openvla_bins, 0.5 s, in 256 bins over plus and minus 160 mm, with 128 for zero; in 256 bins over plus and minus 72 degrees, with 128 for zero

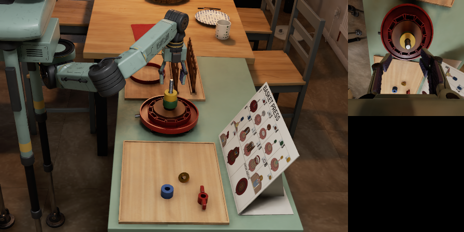R -7 -142 1828, -6 80 59, 97 -8 21, 69. Base. Camera 1187, 7 -80 -59

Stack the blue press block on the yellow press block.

126 215 71 128 128 128 147 128 128 128
